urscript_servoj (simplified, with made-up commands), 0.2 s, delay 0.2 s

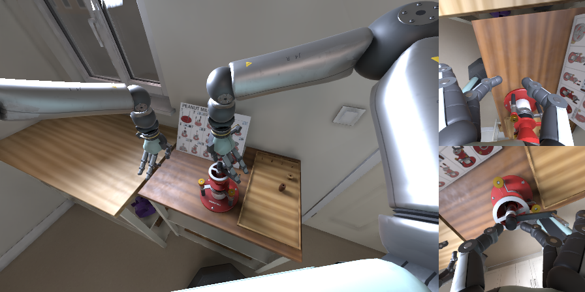R joints 121 19 -114 108 -68 23 -41, 483 -58 258, 1 1 -100, -77 -64 -1, 29, tips 0 -24 145, 23 102 129, 0 23 146, -23 100 132. L joints 113 27 -125 91 -65 20 -66, 582 188 185, 0 0 -100, 79 -62 0, 34, tips 0 27 145, 23 -101 131, 0 -25 147, -23 -101 130. Torso joints 829. Base. Camera 137 -10 698, 70 -9 -71, -13 -99 0
right: servoj([2.1067, 0.3236, -1.9828, 1.8921, -1.1845, 0.3969, -0.7237])
right: rq_move(196)
right: set_thumb([0.000, -0.024, 0.145])
right: set_index([0.023, 0.102, 0.129])
right: set_middle([0.000, 0.023, 0.146])
right: set_ring([-0.023, 0.100, 0.132])
left: servoj([1.9710, 0.4679, -2.1834, 1.5907, -1.1350, 0.3412, -1.1472])
left: rq_move(186)
left: set_thumb([0.000, 0.027, 0.145])
left: set_index([0.023, -0.101, 0.131])
left: set_middle([0.000, -0.025, 0.147])
left: set_ring([-0.023, -0.101, 0.130])
set_torso([0.829])
set_base([0.000, 0.000, 0.0000])

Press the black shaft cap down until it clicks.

right: servoj([2.0950, 0.3219, -1.9880, 1.8945, -1.1784, 0.3788, -0.7209])
right: rq_move(199)
right: set_thumb([0.000, -0.022, 0.145])
right: set_middle([0.000, 0.021, 0.146])
right: set_ring([-0.023, 0.103, 0.129])
left: rq_move(187)
left: set_index([0.023, -0.103, 0.129])
left: set_middle([0.000, -0.025, 0.146])
left: set_ring([-0.023, -0.103, 0.130])
set_base([0.000, 0.000, -0.0003])
